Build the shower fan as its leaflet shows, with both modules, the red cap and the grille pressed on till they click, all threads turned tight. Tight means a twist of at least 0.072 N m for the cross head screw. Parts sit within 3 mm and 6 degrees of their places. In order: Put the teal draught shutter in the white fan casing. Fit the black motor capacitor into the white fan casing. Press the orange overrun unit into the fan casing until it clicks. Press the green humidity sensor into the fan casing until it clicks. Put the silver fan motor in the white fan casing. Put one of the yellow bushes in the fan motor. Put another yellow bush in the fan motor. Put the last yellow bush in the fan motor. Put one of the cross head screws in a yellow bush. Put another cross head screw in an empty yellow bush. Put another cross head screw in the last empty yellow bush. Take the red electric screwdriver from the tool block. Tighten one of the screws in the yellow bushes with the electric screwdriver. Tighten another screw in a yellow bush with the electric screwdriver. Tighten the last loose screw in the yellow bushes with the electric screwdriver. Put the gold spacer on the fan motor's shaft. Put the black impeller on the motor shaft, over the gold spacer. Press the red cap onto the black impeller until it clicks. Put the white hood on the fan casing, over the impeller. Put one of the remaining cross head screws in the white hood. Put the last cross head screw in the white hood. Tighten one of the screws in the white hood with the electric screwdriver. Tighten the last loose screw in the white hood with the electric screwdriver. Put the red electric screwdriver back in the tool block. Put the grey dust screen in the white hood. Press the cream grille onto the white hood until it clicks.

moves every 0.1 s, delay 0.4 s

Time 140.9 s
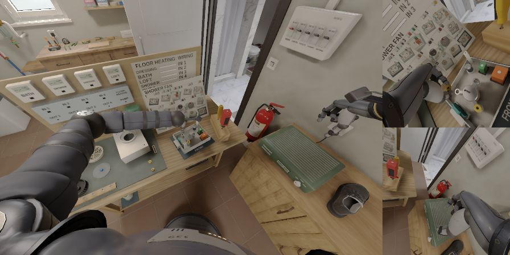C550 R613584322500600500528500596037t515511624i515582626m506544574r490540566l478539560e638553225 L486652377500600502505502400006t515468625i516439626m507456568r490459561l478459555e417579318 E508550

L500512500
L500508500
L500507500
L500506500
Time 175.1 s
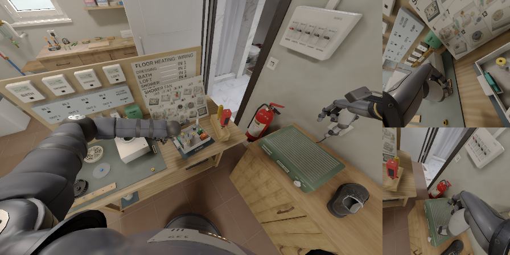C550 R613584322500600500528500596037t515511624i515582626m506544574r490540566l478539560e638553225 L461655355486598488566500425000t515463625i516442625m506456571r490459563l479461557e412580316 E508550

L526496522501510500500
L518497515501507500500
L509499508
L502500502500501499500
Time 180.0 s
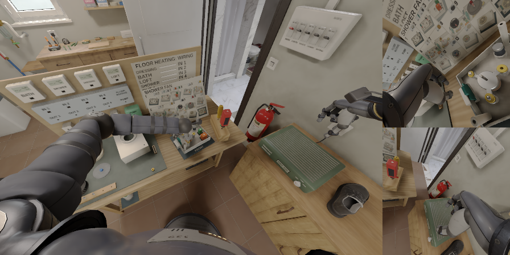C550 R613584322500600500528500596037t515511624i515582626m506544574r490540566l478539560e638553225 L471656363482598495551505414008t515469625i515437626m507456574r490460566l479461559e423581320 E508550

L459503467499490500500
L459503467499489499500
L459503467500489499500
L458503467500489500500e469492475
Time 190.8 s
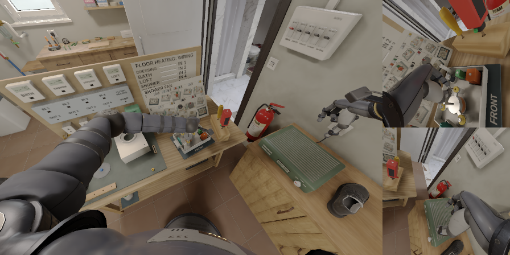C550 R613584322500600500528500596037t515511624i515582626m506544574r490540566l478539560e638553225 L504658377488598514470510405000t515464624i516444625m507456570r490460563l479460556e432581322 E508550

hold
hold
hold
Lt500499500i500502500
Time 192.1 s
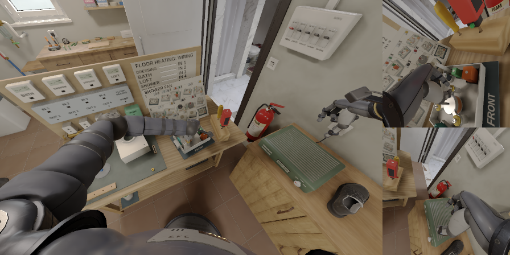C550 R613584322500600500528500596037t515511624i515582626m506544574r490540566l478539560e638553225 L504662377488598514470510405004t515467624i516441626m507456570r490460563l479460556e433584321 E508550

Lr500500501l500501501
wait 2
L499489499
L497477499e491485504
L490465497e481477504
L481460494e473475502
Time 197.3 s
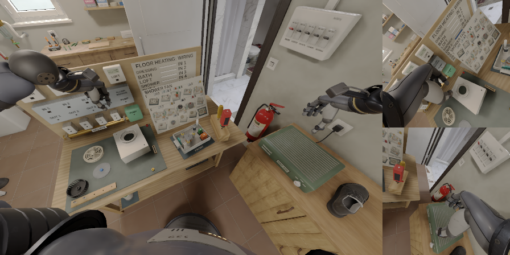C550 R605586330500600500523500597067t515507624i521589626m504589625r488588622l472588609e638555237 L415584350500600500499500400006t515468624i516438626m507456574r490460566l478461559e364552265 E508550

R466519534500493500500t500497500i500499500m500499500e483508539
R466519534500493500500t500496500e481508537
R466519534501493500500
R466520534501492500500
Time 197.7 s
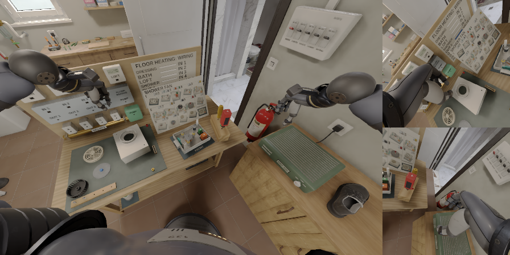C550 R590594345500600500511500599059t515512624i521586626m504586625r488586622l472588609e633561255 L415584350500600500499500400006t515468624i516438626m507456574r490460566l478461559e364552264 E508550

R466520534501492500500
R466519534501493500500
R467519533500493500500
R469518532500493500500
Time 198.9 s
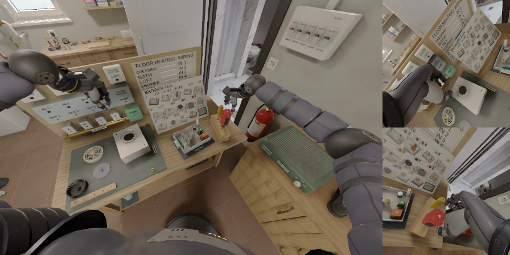C550 R551617384500600499482501598061t515509624i521585626m504585625r488586622l472588609e602572295 L415584350500600500499500400006t515468624i516438626m507456574r490460566l478461559e364551264 E508550

hold
hold
hold
hold
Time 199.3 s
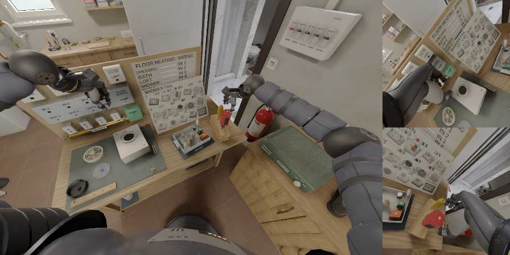C550 R551617385500600500482500598061t515509624i521585626m504585625r488586622l472588609e601572295 L415584350500600500499500400006t515468624i516438626m507456574r490460566l478461559e364552265 E508550

R501499500
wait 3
R499507498
R497514496500501500500
R498521497
R499524499
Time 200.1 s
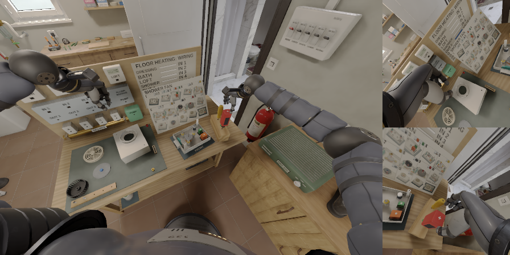C550 R551617385500600500482500598061t515509624i521585626m504585625r488586622l472588609e602572295 L415584350500600500499500400006t515468624i516438626m507456574r490460566l478461559e364552264 E508550

R500526500
R500525500
R500520500
R500513500
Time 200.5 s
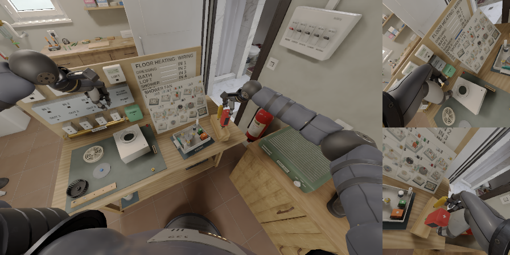C550 R550624384500600500483500598061t515509624i521585626m504585625r488586622l472588609e601574294 L415584350500600500499500400006t515468624i516438626m507456574r490460566l478461559e364552265 E508550

R500506499
R500502499
hold
Rt500504500i500497500m500496500r500496500l500495500
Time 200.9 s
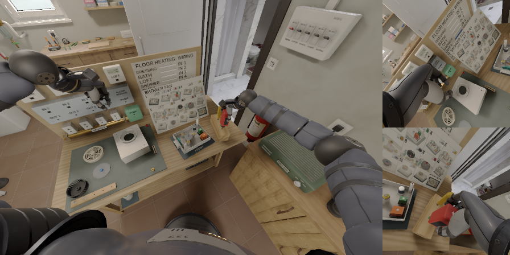C550 R550633384500600500483500598061t515509624i521585626m504585625r488586622l472588609e600579294 L415584350500600500499500400006t515468624i516438626m507456574r490460566l478461559e364552264 E508550

Rt500505500i500496500m500495500r500495500l500494500
Ri500496500m500495500r500495500l500495500
Rt500504500i501495500m500495500r500495500l500494500
Rt500504500i501495500m500495500r500495500l500494500
Rt500504500i500495500m500495500r500495500l500494500
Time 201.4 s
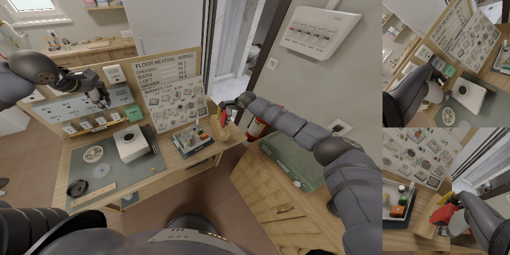C550 R550634384500600500483500598060t515509625i521584626m504584625r488585622l472586609e600580293 L415584350500600500499500400006t515468624i516438626m507456574r490460566l478461559e364552264 E508550

Rt500504500i500494500m500495500r500495500l500494500
Rt500504500i500494500m500495500r500495500l500494500
Rt500504500i500494500m500495500r500495500l500495500
Rt500501500i500499500m500499500r500494500
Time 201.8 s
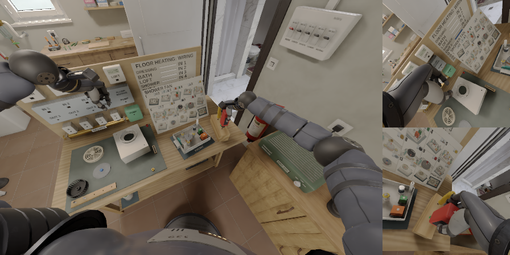C550 R550634384500600500483500598048t515515625i521578626m504577625r488578622l472578609e600580293 L415584350500600500499500400006t515468624i516438626m507456574r490460566l478461559e364552264 E508550

Rt501513498i500494499m500498499
Rt502525494i499488497m500495498
Rt503532490i499484495m500492497r500496499
Ri499483495r500495499
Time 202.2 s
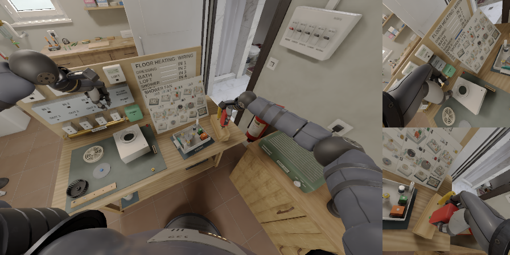C550 R550634384500600500483500598040t515518625i521572626m504572626r488572622l472570609e600580293 L415584350500600500499500400006t515468624i516438626m507456574r490460566l478461559e364552264 E508550

Rt502531490i500481495m500489497l500498500
Rt501530491i500480495
Rr501495499
R500498500
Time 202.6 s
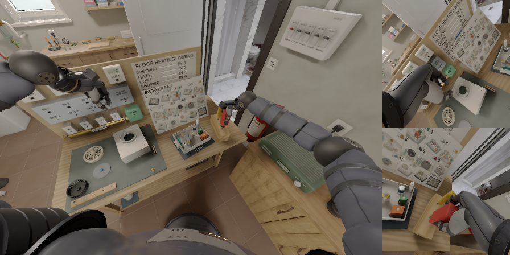C550 R550634384500600500483500598036t516521624i521572626m504572625r487569622l472569609e600580293 L415584350500600500499500400006t515468624i516438626m507456574r490460566l478461559e364552264 E508550

R500489500
R500477500
R500463500t500531490i499481495m501490497e506481503
R499453499
R497447499
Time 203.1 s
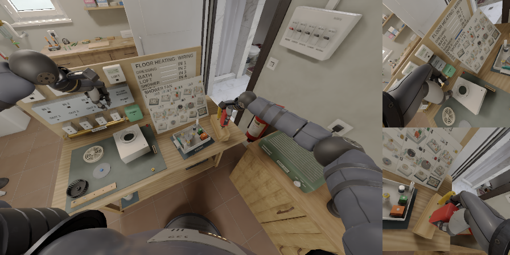C550 R550634384500600500483500598036t516521624i521572626m504572625r488568622l472567609e600580293 L415584350500600500499500400006t515468624i516438626m507456574r490460566l478461559e364552264 E508550

R494448497
R482457492500501500500
R468468486500502500500
R457482482500503500500e486489511
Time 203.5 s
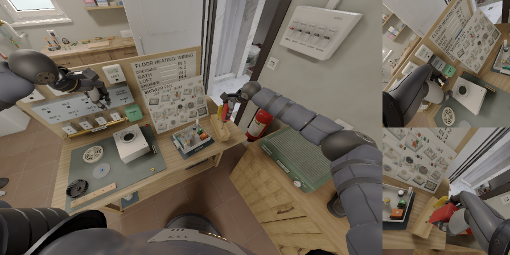C550 R550620384500600500483500598036t516521624i521572626m504572625r488568622l472567609e602573294 L415584350500600500499500400006t515468624i516438626m507456574r490460566l478461559e364551264 E508550

R452493480500503499500
R451500479499503499500
R452500480500503500500
R453501480500504500500t499531490
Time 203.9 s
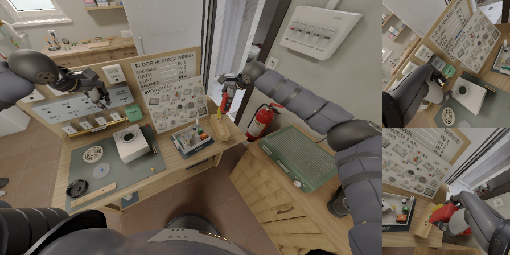C550 R542602381500600500484500599036t516521624i521572626m504572625r488568622l472567609e600566297 L415584350500600500499500400006t515468624i516438626m507456574r490460566l478461559e364551264 E508550

R452501479499504500500
R451502479499503500500e467499512
R453506480500503499500
R464518484500503499500
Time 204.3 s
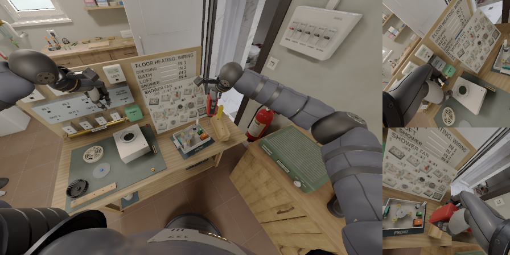C550 R522601372500600500489500599036t516521624i521572626m504572625r488568622l472567609e591565302 L415584350500600500499500400006t515468624i516438626m507456574r490460566l478461559e364551264 E508550

R476529489500501500500
R490529495
R498521498
R501511499
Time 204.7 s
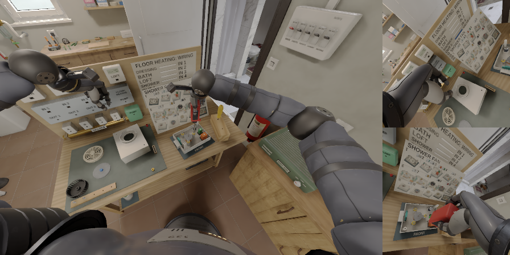C550 R501603364501600500494501600036t515521624i521571626m504572625r488568622l472567609e577566308 L415584350500600500499500400006t515468624i516438626m507456574r490460566l478461559e364551264 E508550

hold
hold
R500499500
hold
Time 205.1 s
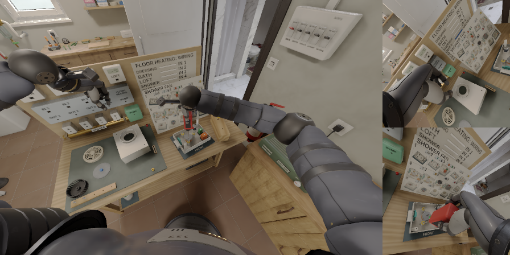C550 R495614361501600499495501600036t515521624i521571626m504572625r488568622l472567609e571572308 L415584350500600500499500400006t515468624i516438626m507456574r490460566l478461559e364551264 E508550

hold
hold
hold
hold
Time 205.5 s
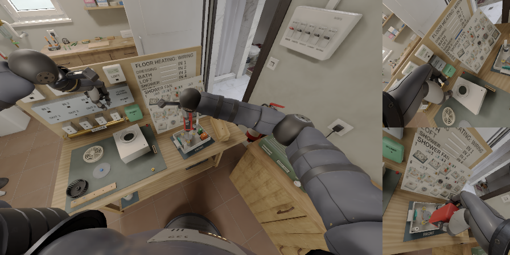C550 R495615361501600500495501600036t515521624i521571626m504572625r488568622l472567609e572573308 L415584350500600500499500400006t515468624i516438626m507456574r490460566l478461559e364551264 E508550

hold
R500500500
R499501501
R499505501
R500507500
R500506499
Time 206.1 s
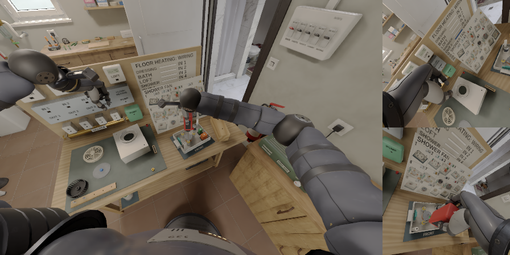C550 R495615361501600499495501600036t515521624i521571626m504572625r488568622l472567609e572573307 L415584350500600500499500400006t515468624i516438626m507456574r490460566l478461559e364551264 E508550

R501503500
R501503500
R501503499e499498501
R500503499
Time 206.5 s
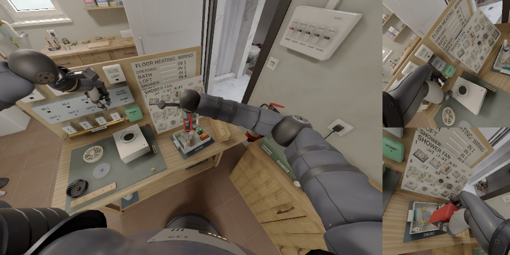C550 R494618361501600499495501600036t515521624i521571626m504572625r488568622l472567609e571574307 L415584350500600500499500400006t515468624i516438626m507456574r490460566l478461559e364551264 E508550

R500503500t499531490i500482495r500494498
R500505500
R500507499
R501508500
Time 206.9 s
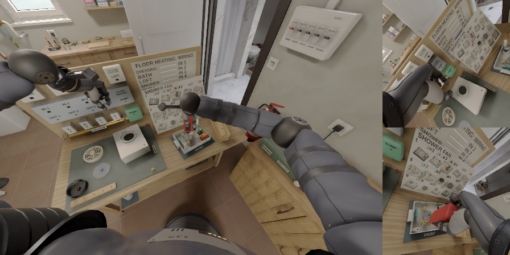C550 R494620361501600499495501600036t515521624i521571626m504572625r488568622l472567609e571574307 L415584350500600500499500400006t515468624i516438626m507456574r490460566l478461559e364551264 E508550

R501508500
hold
hold
Rt502532490r501495499
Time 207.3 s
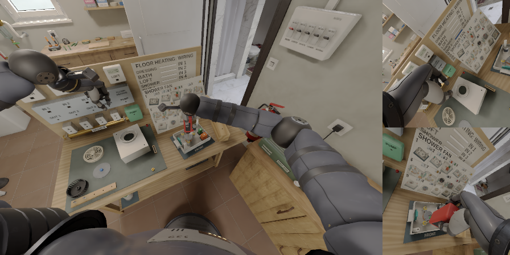C550 R494620362501600500495500600036t514520624i521571625m504572625r487568622l472567609e571575308 L415584350500600500499500400006t515468624i516438626m507456574r490460566l478461559e364552265 E508550

hold
hold
hold
hold
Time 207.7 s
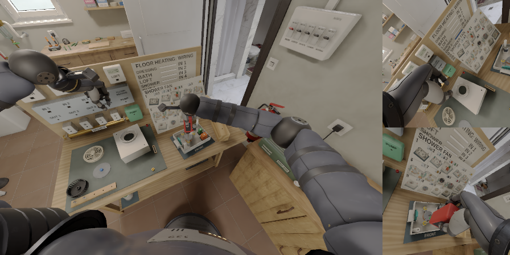C550 R494620362501600500495500600036t513520624i521571625m504572625r487568622l472567609e571575308 L415584350500600500499500400006t515468624i516438626m507456574r490460566l478461559e364552265 E508550

hold
Rt503532490
hold
R501507500
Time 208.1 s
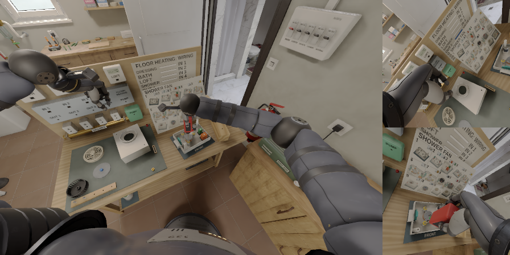C550 R494620362501600500495500600036t513520624i522571625m504572625r487568622l472567609e571575308 L415584350500600500499500400006t515468624i516438626m507456574r490460566l478461559e364552265 E508550

hold
hold
R501507499
hold
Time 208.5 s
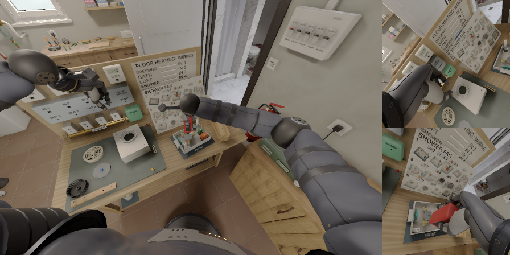C550 R494621362501600500495500600036t514520624i522571625m504572625r487568622l472567609e571575308 L415584350500600500499500400006t515468624i516438626m507456574r490460566l478461559e364552265 E508550

hold
Rt504532490r501494498
R502507500
hold
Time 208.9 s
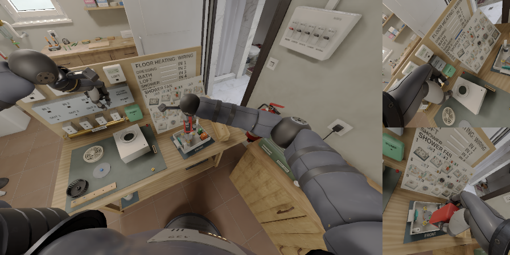C550 R494621362501600500495500600036t514520624i522571625m504572625r487568622l472567609e571575308 L415584350500600500499500400006t515468624i516438626m507456574r490460566l478461559e364552265 E508550

R501507500t502532490r500496499
hold
hold
hold
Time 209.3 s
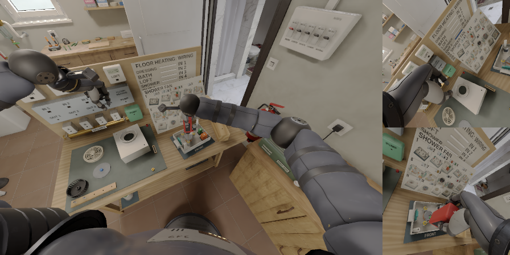C550 R494621362501600500495500600036t516520624i522571625m504571625r488567621l472567609e571575307 L415584350500600500499500400006t515468624i516438626m507456574r490460566l478461559e364552265 E508550

hold
hold
hold
hold
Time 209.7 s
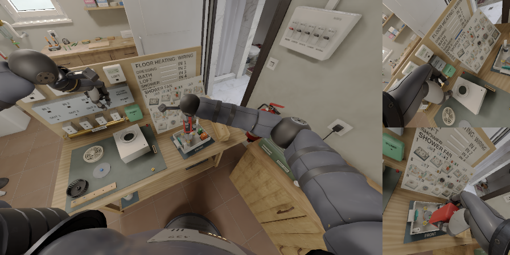C550 R494621362501600500495500600036t516520624i522571625m504571625r487567621l472567609e571575308 L415584350500600500499500400006t515468624i516438626m507456574r490460566l478461559e364552265 E508550

R501507500
hold
hold
R502507499
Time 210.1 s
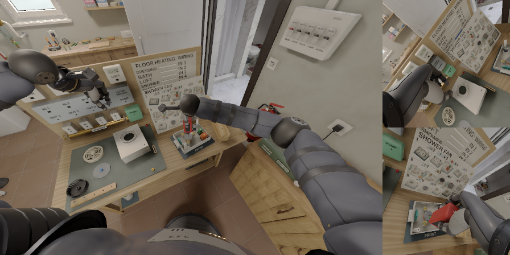C550 R494621362501600500495500600036t516520624i522571625m504571625r487567621l472567609e571575307 L415584350500600500499500400006t515468624i516438626m507456574r490460566l478461559e364552265 E508550

hold
hold
R501506500
hold
